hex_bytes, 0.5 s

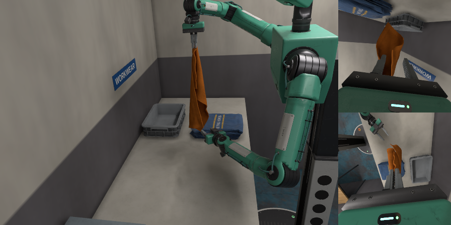R 110 313 1480, 0 100 -1, -98 0 20, 3. L 150 778 1355, -33 11 94, -94 -1 -33, 47. Base. Camera 1016, -4 43 90, 100 9 0

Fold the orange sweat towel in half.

7FC803801800800800F6C8017CFA1E72F8027E69BD800800800
